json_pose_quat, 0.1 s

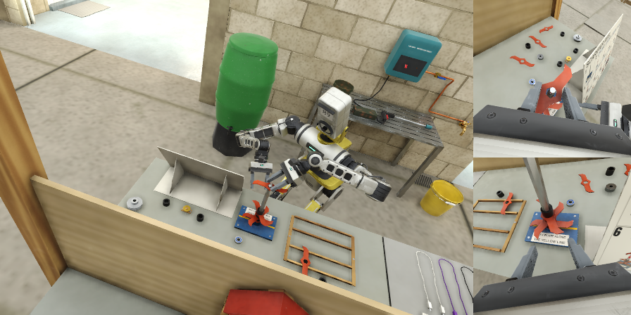R 477 -21 132, 43 59 -68, 81 -59 0, 60. L 547 81 289, 66 -32 -68, -44 -90 0, 41. Base. Camera 1323 533 1169, -56 -50 -66, -76 63 18
{"right": {"position": [0.477, -0.021, 0.132], "rotation": [0.181, -0.816, -0.418, -0.357], "gripper": 0.060}, "left": {"position": [0.547, 0.081, 0.289], "rotation": [0.088, 0.894, -0.208, 0.388], "gripper": 0.041}, "base": [0.000, 0.000, 0.000]}

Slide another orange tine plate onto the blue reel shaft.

{"right": {"position": [0.478, -0.021, 0.131]}, "left": {"position": [0.546, 0.081, 0.258], "gripper": 0.031}}
